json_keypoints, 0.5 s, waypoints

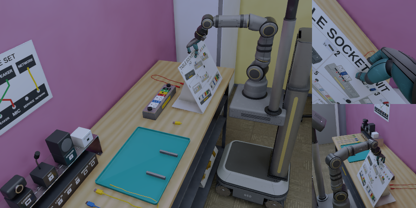R 411 105 244, -16 0 -99, 99 2 -16, 0, tips 13 31 104, 17 43 106, 3 43 105. Base. Camera -51 1486 900, 40 -73 -56, -90 -42 -10
{"arm": {"points": [430.2, 104.5, 362.8, 401.4, 104.4, 245.9, 421.1, 104.7, 242.8], "thumb": [13.0, 31.2, 104.2], "index": [17.4, 42.9, 105.6], "middle": [3.1, 42.8, 104.7]}, "base": [0.0, 0.0, 0.000]}

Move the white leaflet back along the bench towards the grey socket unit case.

{"arm": {"points": [440.5, 105.0, 356.2, 410.6, 104.5, 239.6, 430.3, 104.8, 236.2], "thumb": [13.0, 33.9, 103.3], "index": [17.4, 40.9, 104.5], "middle": [3.1, 41.6, 103.6]}, "base": [0.0, -0.1, 0.000]}
